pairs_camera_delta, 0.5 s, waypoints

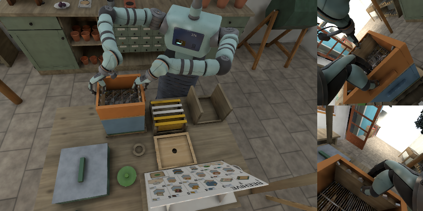R -310 -67 808, -3 77 63, -98 10 -16, 29, tips 13 17 104, 17 59 105, 3 59 105. L -96 -87 844, -8 56 83, 98 -10 16, 30, tips 12 -19 104, 18 -61 105, 3 -61 105. Base. Camera 985, 8 -56 -82

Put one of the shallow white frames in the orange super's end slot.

R: position x=+4 y=-28 z=-41 grip=+1 thumb thumb_x=+0 thumb_y=+0 thumb_z=+0 index index_x=+1 index_y=+1 index_z=+0 middle middle_x=+0 middle_y=+1 middle_z=+0 | L: position x=+4 y=-29 z=-41 grip=+1 thumb thumb_x=+0 thumb_y=+2 thumb_z=+0 index index_x=+0 index_y=+0 index_z=+0 middle middle_x=+1 middle_y=+1 middle_z=+0 | base forward=+0 left=+0 turn_left=+0.0
